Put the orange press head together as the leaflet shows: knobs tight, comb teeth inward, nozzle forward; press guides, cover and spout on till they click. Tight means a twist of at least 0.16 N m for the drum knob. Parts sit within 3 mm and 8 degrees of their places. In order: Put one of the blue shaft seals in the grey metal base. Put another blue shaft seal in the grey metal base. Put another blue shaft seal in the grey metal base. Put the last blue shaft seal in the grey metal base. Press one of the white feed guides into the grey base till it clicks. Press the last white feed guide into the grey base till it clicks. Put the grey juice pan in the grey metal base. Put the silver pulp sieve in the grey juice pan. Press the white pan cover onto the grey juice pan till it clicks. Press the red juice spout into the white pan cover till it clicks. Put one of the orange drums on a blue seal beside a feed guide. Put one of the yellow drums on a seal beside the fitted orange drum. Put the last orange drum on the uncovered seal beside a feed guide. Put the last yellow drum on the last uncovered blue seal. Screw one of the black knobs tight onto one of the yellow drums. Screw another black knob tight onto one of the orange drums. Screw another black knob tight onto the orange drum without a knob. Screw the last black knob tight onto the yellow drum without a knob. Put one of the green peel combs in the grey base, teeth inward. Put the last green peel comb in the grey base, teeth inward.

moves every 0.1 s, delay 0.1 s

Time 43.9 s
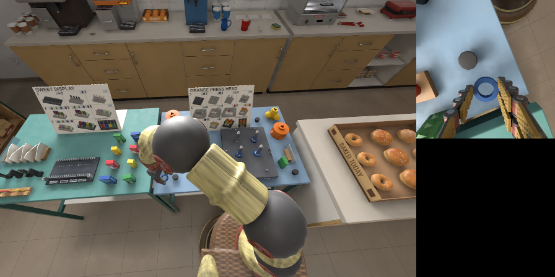C557 R444716323499600500467500406043e493562285

R545477525
R546481525
R546481525
R547482525
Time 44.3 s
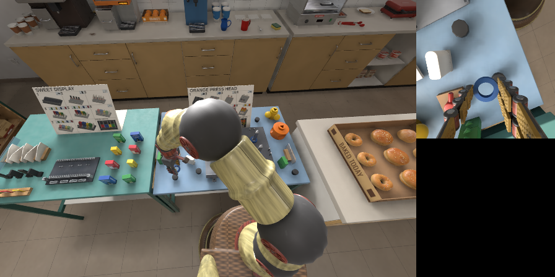C557 R462707333499600500467499406043e506554287

R548483526
R548484526
R548484526
R548485526
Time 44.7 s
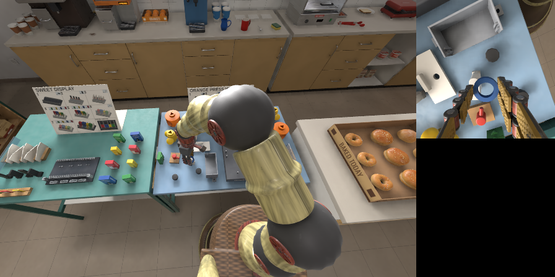C557 R482700344498600500467499406043e518549289

R548485526
R547485527
R548485526
R548485526501500499500
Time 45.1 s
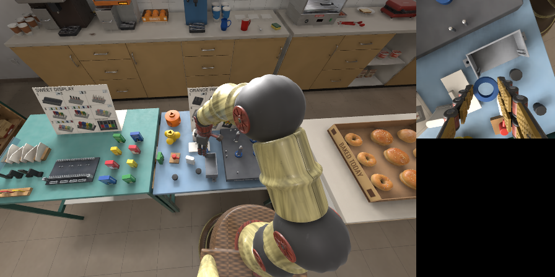C557 R501694355498600499467499406043e529546291

R548485526
R548485526
R548485527
R548485527
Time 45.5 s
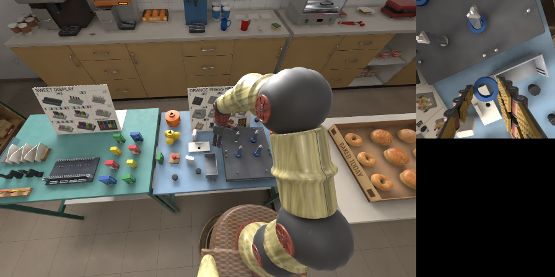C557 R521688366498600500467499406043e538544293

R548486526
R548488527
R547492525
R536501519
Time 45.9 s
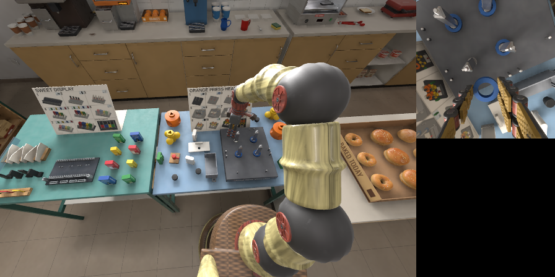C557 R541683378498600500467499406043e547545297

R523507512
R510507505
hold
R501499499
